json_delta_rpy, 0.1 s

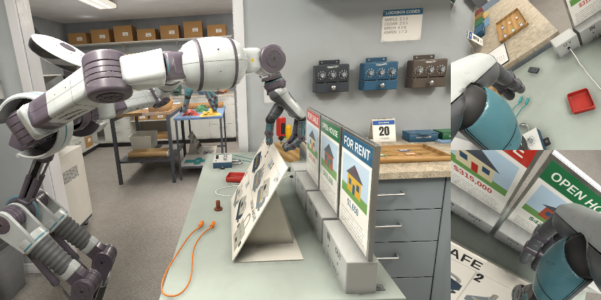R 922 -322 281, -35 0 -94, 94 -2 -35, 33, tips 21 31 153, 30 85 154, 6 85 154. L 627 220 333, 0 0 -100, -100 0 0, 119, tips 22 14 152, 30 -130 154, 6 -130 154. Base. Camera 778 -1296 517, -2 97 -25, 100 1 -5

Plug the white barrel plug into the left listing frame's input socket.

{"right": {"position": {"x": -1.8, "y": 0.0, "z": -7.6}, "rotation": {"roll": -0.2, "pitch": 0.1, "yaw": 0.1}}}
